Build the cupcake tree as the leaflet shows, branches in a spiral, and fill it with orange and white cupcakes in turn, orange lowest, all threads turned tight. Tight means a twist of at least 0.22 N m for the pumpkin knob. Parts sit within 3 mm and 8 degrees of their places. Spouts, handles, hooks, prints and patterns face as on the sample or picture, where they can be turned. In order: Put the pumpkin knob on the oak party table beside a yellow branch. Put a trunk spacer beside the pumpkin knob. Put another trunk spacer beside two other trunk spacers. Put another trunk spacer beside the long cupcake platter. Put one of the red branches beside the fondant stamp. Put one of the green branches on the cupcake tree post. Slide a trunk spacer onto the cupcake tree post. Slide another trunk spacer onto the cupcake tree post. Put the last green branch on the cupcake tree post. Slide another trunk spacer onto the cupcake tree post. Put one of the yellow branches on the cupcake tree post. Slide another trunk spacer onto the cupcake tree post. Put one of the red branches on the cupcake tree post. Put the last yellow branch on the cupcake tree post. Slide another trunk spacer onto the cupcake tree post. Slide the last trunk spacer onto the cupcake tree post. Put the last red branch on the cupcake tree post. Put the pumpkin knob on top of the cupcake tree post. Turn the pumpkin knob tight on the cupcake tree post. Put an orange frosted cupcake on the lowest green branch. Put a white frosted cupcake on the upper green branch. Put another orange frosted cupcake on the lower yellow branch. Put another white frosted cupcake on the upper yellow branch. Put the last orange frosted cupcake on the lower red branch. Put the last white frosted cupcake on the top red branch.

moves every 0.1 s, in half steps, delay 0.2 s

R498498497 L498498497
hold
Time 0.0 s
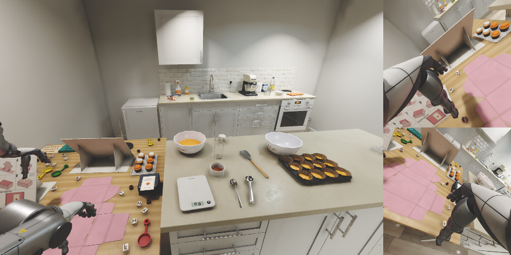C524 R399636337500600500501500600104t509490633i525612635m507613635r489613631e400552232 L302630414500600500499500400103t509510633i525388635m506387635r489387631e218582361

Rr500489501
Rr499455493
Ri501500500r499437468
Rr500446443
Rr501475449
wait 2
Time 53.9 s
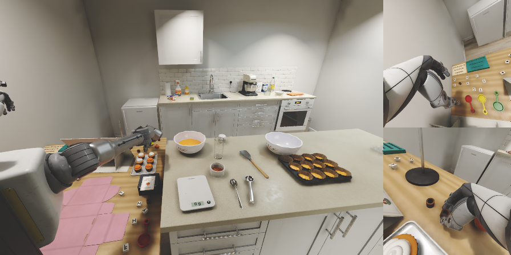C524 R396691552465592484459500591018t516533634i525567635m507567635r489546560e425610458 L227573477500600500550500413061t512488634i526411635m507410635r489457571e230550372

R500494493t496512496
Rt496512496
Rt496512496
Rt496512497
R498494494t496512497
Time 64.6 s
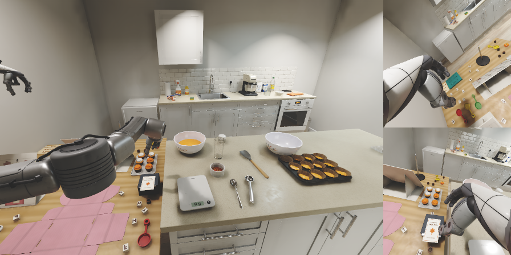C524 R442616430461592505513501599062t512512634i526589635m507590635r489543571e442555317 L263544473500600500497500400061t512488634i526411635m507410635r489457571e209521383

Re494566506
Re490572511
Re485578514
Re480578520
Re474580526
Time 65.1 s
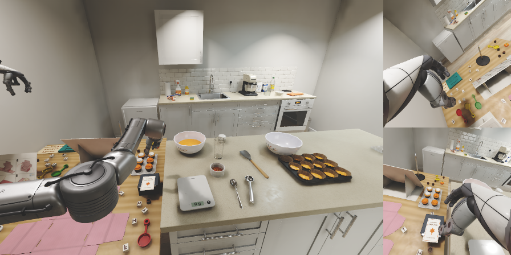C524 R442616430461592505513500599062t512512634i526589635m507590635r489543571e441571315 L263544473500600500497500400061t512488634i526411635m507410635r489457571e209521383

Re472570530
hold
hold
Re493506512
hold
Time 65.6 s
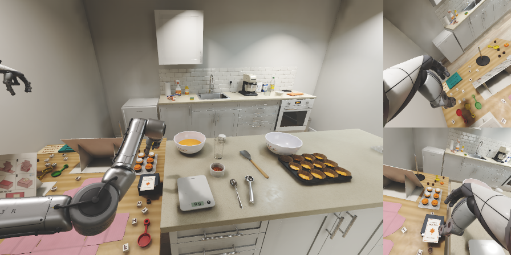C524 R442616430461592505514500599062t512512634i526589635m507590635r489543571e437589319 L263544473500600500497500400061t512488634i526411635m507410635r489457571e209521383

hold
R485520476500506500500t501504500i500497500m500497500
R476546456500516500500t501505500i500495500m500495500
R477562453500534500500t501505500i500495500
R480566461500548500500t501504500i500495500m500495500
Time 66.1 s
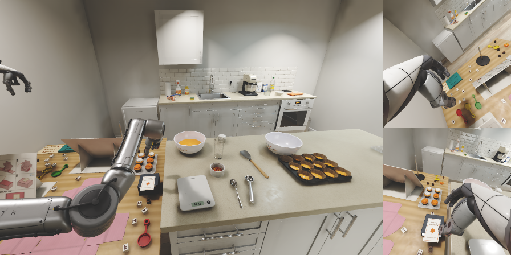C524 R441618429462592506515500599061t512512634i526589635m507589635r489543571e437591316 L263544473500600500496500400061t512488634i526411635m507410635r489457571e209521383

R481568470500556500500t500499500i500499500m500499500e478570455
R483564478500560500500t500505500i500497500m500498500r500500499e466580472
R484560482500560500500t500501500r500501500e455582486
R486558483500558500500t500501500i500499500
R488558484500560500500t500508499i499495499m500495499r500500499
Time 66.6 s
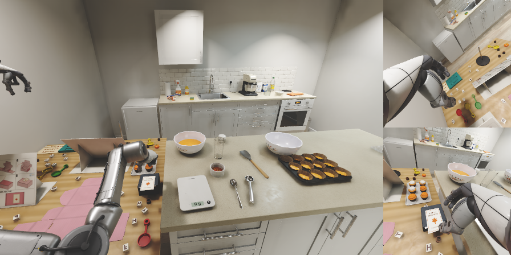C524 R436636420468592522557500582050t513517634i526583635m507584635r489543571e433607300 L263544473500600500497500400061t512488634i526411635m507410635r489457571e210521383

R488556484500560500500t500501500i499500500m500499500r500499500
R486556485499560498500t500505500i500498500m500498500
R487558487499560498500t499497501i501502501m500502501r500500501
R486560490499560498500t500498500
R486564490499560498500m500501500e429546545
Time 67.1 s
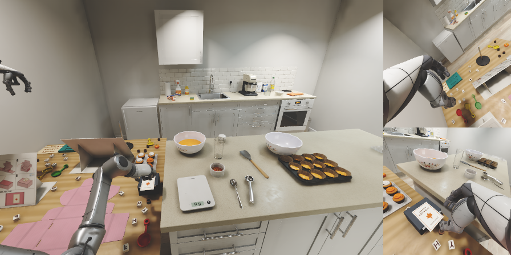C524 R434652416484592536592500539042t514522634i525580635m507581635r489543571e418627301 L263544473500600500496500400061t512488634i526411635m507410635r489457571e210521383

R485566488497560499500e431538549
R485568488497558499500e431532551
R487564491499550498500e439524546
R490556492499538498500
R493534493498522501500
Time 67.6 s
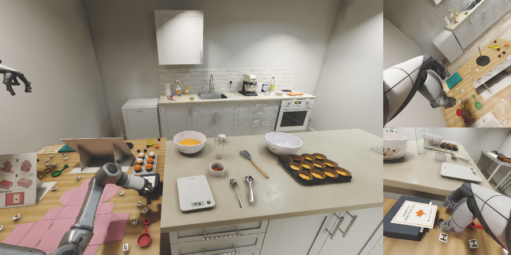C524 R432669413506592539599500484045t514520634i526581636m507582635r489543571e399640311 L263544473500600500496500400061t512488634i526411635m507410635r489457571e210521383

hold
hold
hold
hold
hold
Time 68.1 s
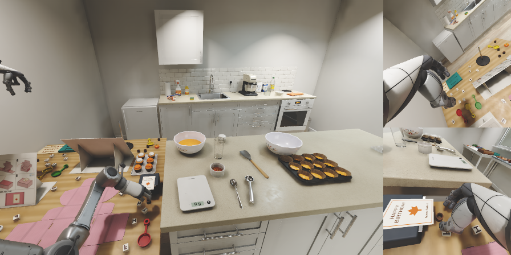C524 R431677412513592537594500466045t514520634i526581636m507582635r489543571e393642315 L263544473500600500496500400061t512488634i526411635m507410635r489457571e210521383

R498498501
R501500502
R500500500
hold
hold
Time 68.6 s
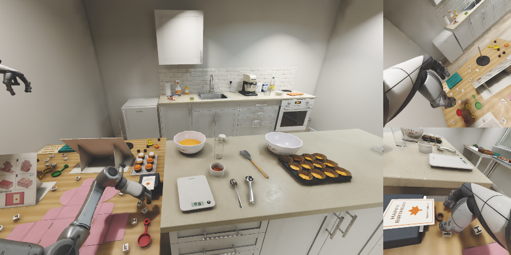C524 R431678413513592537594500466045t514520634i526581636m507582635r489543571e393642315 L263544473500600500496500400061t512488634i526411635m507410635r489457571e210521383

R510512505t501503500i500496499m500497500
R522526512t500503500i499497499m500499500
R519536511t501509499i499494499m500496499r500500498
R510540505t500501500i500499500m500498500r501500500
R504542502t500504500i500498500m500497500r500500499
R500538500t500509498i500495499m500495499r500501498 L497498495
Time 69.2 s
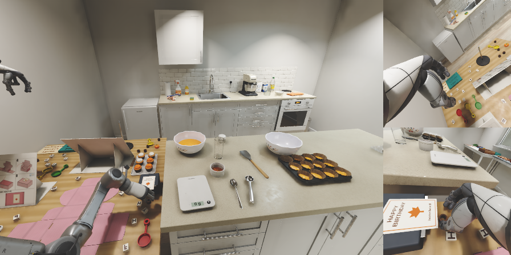C524 R435683415513592537594500466039t514524634i525578635m507580635r489543571e393642317 L263544473500600500497500400061t512488634i526411635m507410635r489457571e210521383

R498522497t500498500i500501500m500500501r500500501
Rt499496501m500501501
hold
Rm500503501
R499500498t500502500i500500501m500499500
